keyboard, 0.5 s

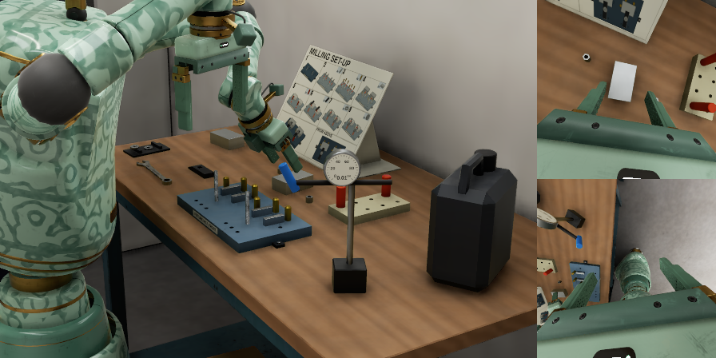R -85 383 1298, -1 100 1, -63 0 -77, 110. L 31 644 1813, 44 83 34, 62 0 -78, 68. Base. Camera 716, 0 35 94, 100 1 0

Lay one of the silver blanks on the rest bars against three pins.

L> d2 f8 w10
